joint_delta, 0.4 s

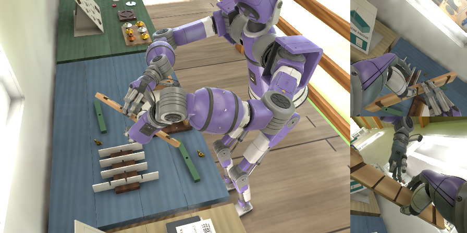R joints 97 18 -73 95 10 -37 50, 622 146 276, 66 38 -64, 39 56 73, 47, tips 15 16 124, 23 78 125, 6 77 125, -10 36 64. L joints 121 49 -80 64 110 -77 71, 624 227 308, -8 -85 -53, -70 -33 63, 40, tips 15 -19 125, 24 -74 126, 6 -74 126, -10 -41 66. Torso joints 454. Base. Camera 749 875 946, -26 -68 -69, -93 37 0

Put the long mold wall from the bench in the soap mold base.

R500500500501500500500485t503535490i498481496m500483495r500500500 L480524493592477545571501t500500500i500500500m500500500r500500500 B500500500
